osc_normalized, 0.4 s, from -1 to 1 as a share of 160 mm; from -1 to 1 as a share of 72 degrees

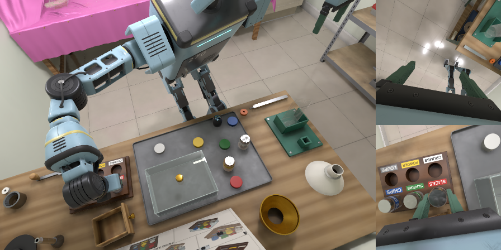R 396 -615 81, -32 10 -94, 30 95 0, 41. L 395 366 281, 0 0 -100, 0 -100 0, 110. Base. Camera 733 -456 769, -47 24 -85, 55 83 -8

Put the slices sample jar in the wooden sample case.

[0.001, -0.001, -0.093, 0.000, 0.000, 0.000, 0.50, 0.000, 0.000, 0.000, 0.000, 0.000, 0.000, -1.00, 0.000, 0.000, 0.000]
